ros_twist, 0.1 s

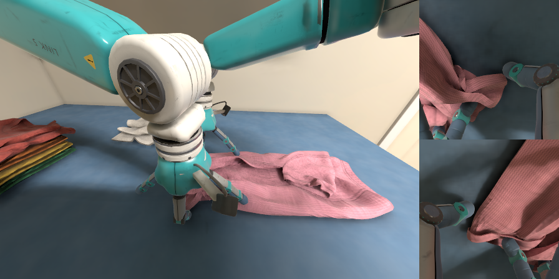R 462 45 24, -11 1 -99, -99 7 11, 44, tips 0 -29 123, 96 0 109, 0 29 123, -96 0 109. L 331 49 21, 11 -1 -99, -99 6 -11, 41, tips 0 28 123, 96 0 108, 0 -27 123, -96 0 109. Base. Head 3 32. Camera 167 4 253, 85 4 -52, 5 -100 0

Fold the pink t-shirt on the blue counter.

right_twist: {linear: {x: 0.001, y: 0.000, z: -0.020}, angular: {x: 0.00, y: 0.00, z: 0.00}}
right_gripper: {position: 0.044}
right_thumb: {thumb_x: 0.000, thumb_y: 0.000, thumb_z: 0.000}
right_index: {index_x: 0.000, index_y: 0.000, index_z: 0.000}
right_middle: {middle_x: 0.000, middle_y: 0.000, middle_z: 0.000}
right_ring: {ring_x: 0.000, ring_y: 0.000, ring_z: 0.000}
left_twist: {linear: {x: 0.000, y: 0.000, z: -0.020}, angular: {x: 0.00, y: 0.00, z: 0.00}}
left_gripper: {position: 0.042}
left_thumb: {thumb_x: 0.000, thumb_y: 0.000, thumb_z: 0.000}
left_index: {index_x: 0.000, index_y: 0.000, index_z: 0.000}
left_middle: {middle_x: 0.000, middle_y: 0.000, middle_z: 0.000}
left_ring: {ring_x: 0.000, ring_y: 0.000, ring_z: 0.000}
cmd_vel: {linear: {x: 0.000, y: 0.000}, angular: {z: 0.00}}
head: {pan: 0.00, tilt: 0.00}
